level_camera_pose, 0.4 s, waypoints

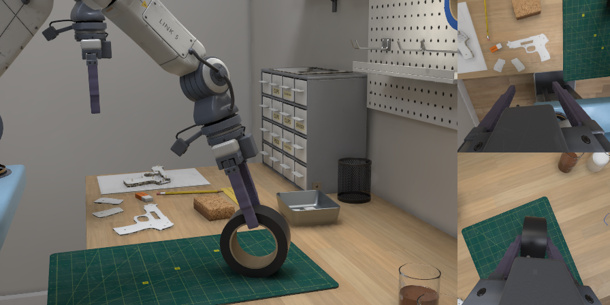R 36 304 957, 32 95 -6, -21 0 -98, 48. L -288 143 1249, 0 100 0, 23 0 -97, 80. Camera 409, 0 20 98, 100 2 0
R509576489532595494479500402048 L428536562500600500523500403080

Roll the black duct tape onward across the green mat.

R493582492546588490480500402045
